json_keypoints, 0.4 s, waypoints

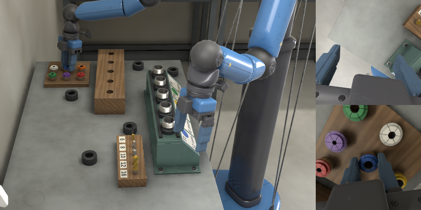R 515 -482 45, 16 6 -98, 35 -94 0, 33. L 487 366 242, 17 6 -98, 0 -100 -6, 94. Base. Camera 1051 1127 947, -44 -72 -54, -87 50 4
{"right": {"points": [495.4, -489.5, 163.3, 505.6, -457.5, 45.1, 524.1, -506.8, 45.1]}, "left": {"points": [466.9, 358.4, 359.7, 487.3, 308.9, 238.1, 487.2, 422.7, 245.2]}, "base": [0.0, 0.0, 0.000]}

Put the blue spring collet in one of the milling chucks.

{"right": {"points": [494.9, -486.9, 188.0, 507.2, -460.4, 69.8, 521.5, -498.6, 69.8]}, "left": {"points": [466.9, 358.5, 359.7, 487.2, 309.1, 238.1, 487.1, 422.8, 245.2]}, "base": [-0.2, 0.0, 0.000]}
